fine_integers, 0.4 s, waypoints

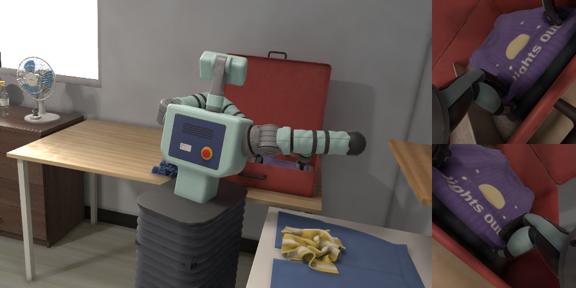R 442 -263 57, -19 -6 -98, 94 28 -20, 24, tips 12 21 104, 18 58 105, 3 57 105. L 390 -76 57, -18 -6 -98, -98 -11 19, 24, tips 12 -20 104, 18 -57 105, 3 -57 105. Base. Camera -1227 -769 748, 82 47 -31, 52 -85 8
44228,-26311,5660,-17998,-24206,2416,2367,1235,2096,10446,1781,5768,10521,326,5677,10529,38998,-7598,5735,22216,-19759,-1515,2367,1238,-2037,10448,1841,-5671,10540,342,-5656,10499,0,0,0

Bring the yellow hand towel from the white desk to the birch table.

43431,-26603,10566,-18100,-24479,2024,2937,1288,1820,10472,1786,6050,10549,328,5985,10538,38169,-7966,10613,22448,-19973,-1187,2953,1237,-1839,10461,1821,-6022,10554,332,-6048,10499,10,-11,0
